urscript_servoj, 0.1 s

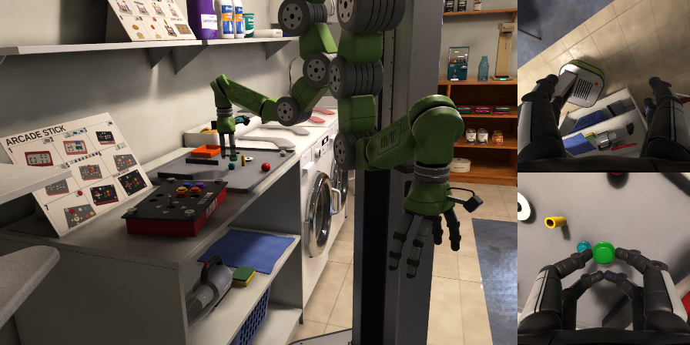R joints 53 -26 56 78 126 139 -8, 282 -474 71, -1 0 -100, 15 99 0, 29, tips 18 -22 146, 18 23 146, -18 7 142, -18 -7 142. L joints 89 -23 18 123 105 165 -141, 86 438 76, 0 0 -100, 92 39 0, 126, tips 18 74 147, 18 -74 147, -18 -74 147, -18 74 147. Torso joints 813. Base. Camera 568 1068 477, -24 -93 -29, -96 27 -5
servoj([0.9332, -0.4573, 0.9836, 1.3640, 2.1961, 2.4337, -0.1482]) # right
rq_move(197) # right
set_thumb([0.018, -0.022, 0.146]) # right
set_index([0.018, 0.023, 0.146]) # right
set_middle([-0.018, 0.007, 0.142]) # right
set_ring([-0.018, -0.007, 0.142]) # right
servoj([1.5506, -0.3975, 0.3067, 2.1553, 1.8276, 2.8801, -2.4687]) # left
rq_move(0) # left
set_thumb([0.018, 0.074, 0.147]) # left
set_index([0.018, -0.074, 0.147]) # left
set_middle([-0.018, -0.074, 0.147]) # left
set_ring([-0.018, 0.074, 0.147]) # left
set_torso([0.813])
set_base([0.000, 0.000, 0.0000])

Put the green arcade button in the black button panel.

servoj([0.7564, -0.4710, 1.0124, 1.3598, 2.1980, 2.4450, -0.2341]) # right
rq_move(226) # right
set_thumb([0.018, -0.010, 0.142]) # right
set_index([0.018, 0.006, 0.141]) # right
set_middle([-0.018, 0.005, 0.141]) # right
set_ring([-0.018, -0.005, 0.141]) # right
servoj([1.5514, -0.3966, 0.3061, 2.1550, 1.8285, 2.8798, -2.4690]) # left
set_base([0.000, 0.000, 0.0001])
